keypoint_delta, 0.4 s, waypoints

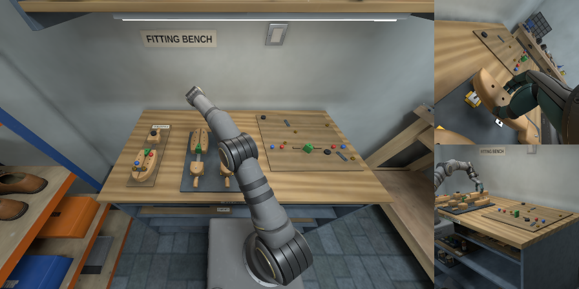R 23 512 537, 0 100 0, 100 0 0, 38, tips 13 13 104, 17 64 105, 3 64 105. Base. Head 0 49. Camera 623, 0 76 65, 100 0 0

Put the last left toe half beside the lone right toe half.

R499509502517499496488499496t501520496i500487497m500493498
